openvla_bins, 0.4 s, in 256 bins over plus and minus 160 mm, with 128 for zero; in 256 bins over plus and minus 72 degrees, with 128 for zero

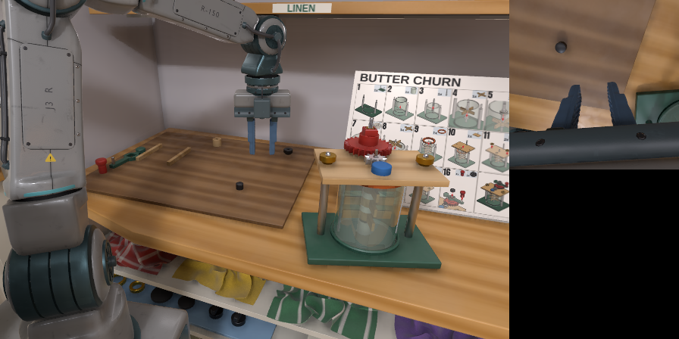R 16 -46 730, 1 91 41, 100 1 -4, 31. Base. Camera 390, 0 -91 -42

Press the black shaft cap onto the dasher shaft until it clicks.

97 156 166 128 128 128 71 128 128 128
